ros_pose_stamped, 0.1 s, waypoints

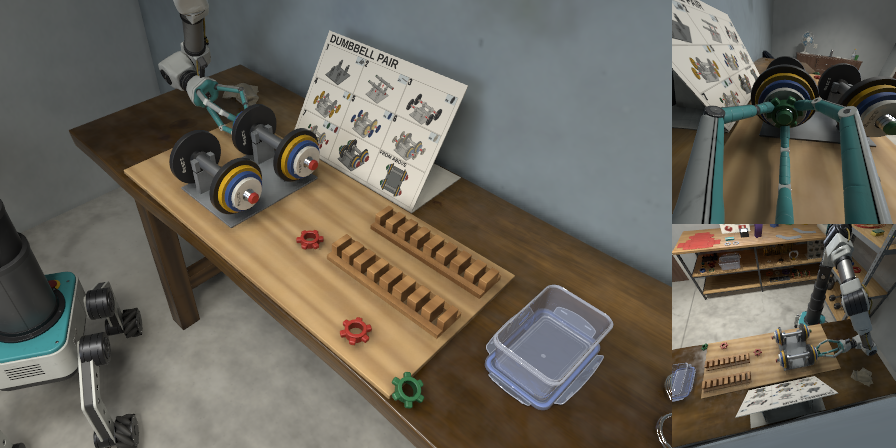R 105 -649 94, -85 -51 -14, -42 81 -40, 34, tips 0 -23 198, 21 11 199, -19 13 200. Base. Camera -1107 -601 797, 73 -18 -66, -24 -97 0
pose: {position: {x: 0.1054, y: -0.6487, z: 0.0941}, orientation: {x: 0.048, y: -0.753, z: 0.302, w: 0.583}}
gripper: {position: 0.0339}
thumb: {thumb_x: 0.0000, thumb_y: -0.0225, thumb_z: 0.1981}
index: {index_x: 0.0213, index_y: 0.0111, index_z: 0.1991}
middle: {middle_x: -0.0193, middle_y: 0.0132, middle_z: 0.1995}
base: {forward: 0.0000, left: 0.0000, turn_left: 0.000}

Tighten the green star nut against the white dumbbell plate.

pose: {position: {x: 0.1061, y: -0.6471, z: 0.0939}, orientation: {x: -0.140, y: -0.743, z: 0.434, w: 0.490}}
gripper: {position: 0.0194}
thumb: {thumb_x: 0.0000, thumb_y: 0.0030, thumb_z: 0.1898}
index: {index_x: -0.0133, index_y: -0.0076, index_z: 0.1842}
middle: {middle_x: 0.0126, middle_y: -0.0081, middle_z: 0.1848}
base: {forward: 0.0000, left: 0.0002, turn_left: 0.000}
